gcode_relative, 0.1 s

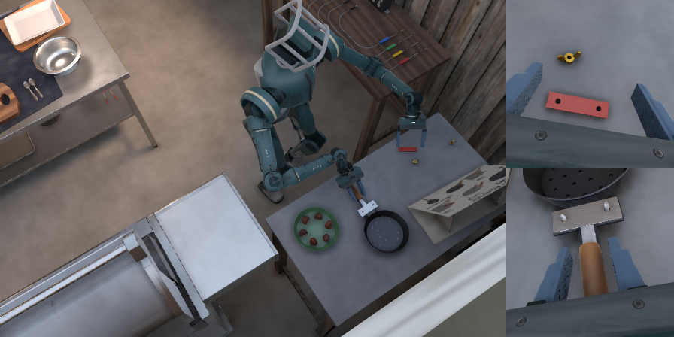R 579 -175 953, 78 -21 -59, -27 -96 0, 40. L 611 171 965, 49 -60 -64, -77 -64 0, 98. Base. Camera 788 -951 2849, -31 28 -91, 75 66 -6

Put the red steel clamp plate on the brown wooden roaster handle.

T1 G91 G1 X0.5 Y0.0 Z10.9
T2 G91 G1 X-1.1 Y3.6 Z-13.5
